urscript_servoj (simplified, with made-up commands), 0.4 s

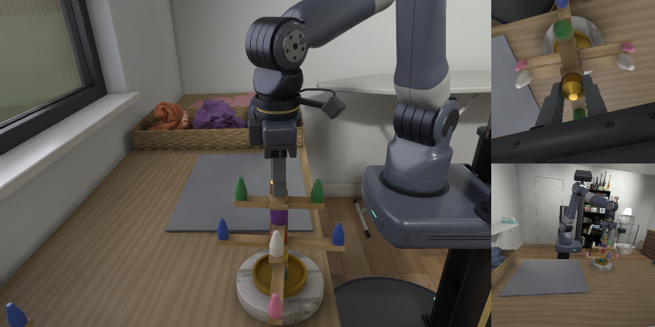R joints -39 26 81 0 73 36, 411 282 242, 0 0 -100, -4 100 0, 27. Torso joints 479. Camera 421 775 524, 8 -89 -44, -100 -6 -5
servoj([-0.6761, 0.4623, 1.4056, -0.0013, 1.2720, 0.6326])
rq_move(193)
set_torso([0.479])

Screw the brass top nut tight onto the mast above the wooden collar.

servoj([-0.6773, 0.4647, 1.4019, -0.0016, 1.2761, 1.5071])
rq_move(213)
